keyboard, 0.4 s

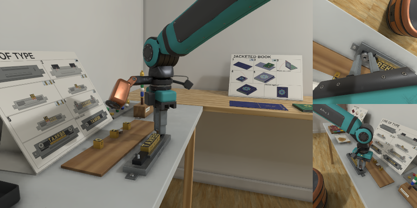R 14 221 643, 0 100 0, 42 0 -91, 22. Camera 262, 0 22 98, 100 -1 0

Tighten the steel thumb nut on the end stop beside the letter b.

> f1 e47 x22
